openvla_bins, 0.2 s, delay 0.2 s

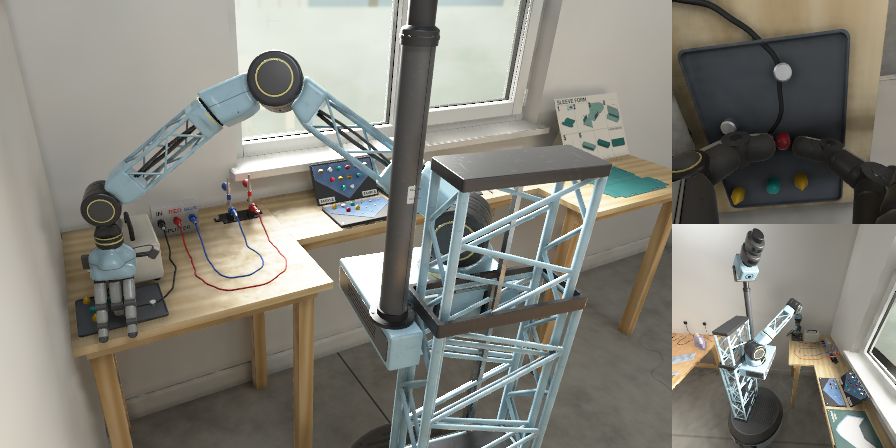R -520 201 1239, -4 89 46, 30 45 -84, 16, tips 0 -21 158, 30 124 157, 0 19 160, -30 122 160. Base. Camera 773, 3 -89 -46

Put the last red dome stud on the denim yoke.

128 128 128 128 128 128 5 128 130 128 128 128 128 128 125 128 128 128 128 128 128 128
